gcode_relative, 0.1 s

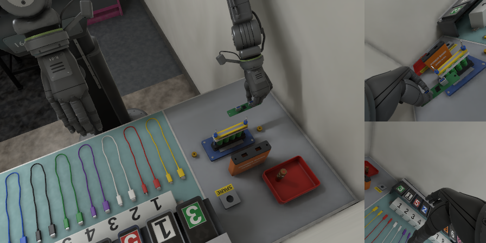R 468 74 379, 0 0 -100, 100 0 0, 81, tips 13 -10 103, 18 89 104, 3 90 105, -11 90 102, -24 88 86. L 446 486 113, 0 1 -100, -100 -2 0, 0, tips 13 -32 105, 13 -48 105, 5 -38 54, -8 -35 48, -18 -35 44. Base. Camera 805 148 774, -50 16 -85, 39 92 -6

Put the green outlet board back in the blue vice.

T2 G91 G1 X8.7 Y-13.8 Z7.7 A0.0 B0.1 C-0.2 S0.0
